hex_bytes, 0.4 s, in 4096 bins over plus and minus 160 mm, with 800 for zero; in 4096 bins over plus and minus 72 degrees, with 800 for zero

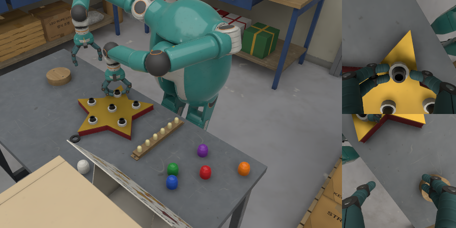R -394 810 1315, 0 100 -1, -93 0 -36, 99, tips 0 -60 146, 12 57 146, -12 57 146. L -241 912 1179, 1 100 0, 99 -1 11, 37, tips 0 29 130, 12 -26 131, -12 -25 132. Base. Camera 948, 1 66 75, 100 -1 0

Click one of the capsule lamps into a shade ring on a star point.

C2057F8758098015E66C580086C80280074B80180074780076C88D5448028007C79D38008287FA8007C17F38007B87F3800800800
